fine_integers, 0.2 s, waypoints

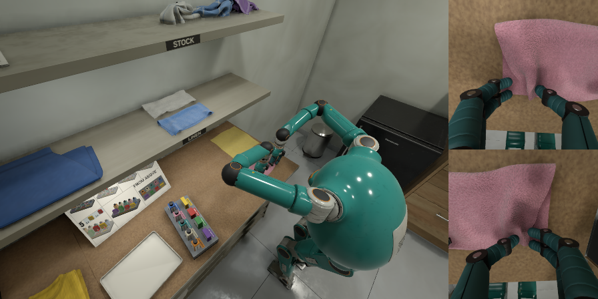R 424 -64 19, -1 -1 -100, 6 -100 1, 14, tips 0 -15 144, 12 15 145, -12 16 146. L 416 96 20, 0 0 -100, 6 -100 0, 37, tips 0 28 146, 12 -26 147, -12 -26 147. Base. Camera 48 768 949, 50 -51 -70, -68 -73 5
42412,-6380,1923,31321,902,-90,1361,0,-1498,14391,1151,1523,14540,-1151,1621,14564,41595,9599,2021,-31369,-957,5,3659,0,2807,14553,1151,-2562,14657,-1151,-2561,14670,0,0,0

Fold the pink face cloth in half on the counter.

42412,-6380,2223,31322,902,-98,2327,0,-2198,14491,1151,2123,14640,-1151,2121,14664,41639,9468,2222,-31344,-938,6,3123,0,2707,14553,1152,-2462,14657,-1151,-2461,14670,-6,11,1
